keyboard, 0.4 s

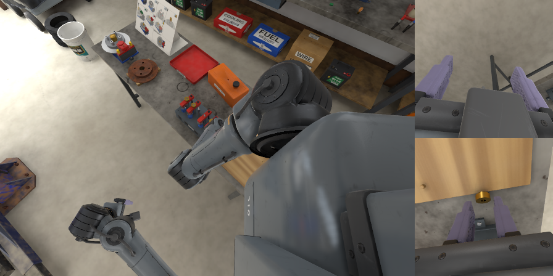R 92 962 347, 0 100 0, -70 0 -71, 32. L -301 718 -23, 0 100 0, 9 0 100, 94. Base. Head -85 68. Camera 1020, 0 93 38, 100 0 0

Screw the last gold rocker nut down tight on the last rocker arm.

R> d1 w7 k6 q8 j4 z9
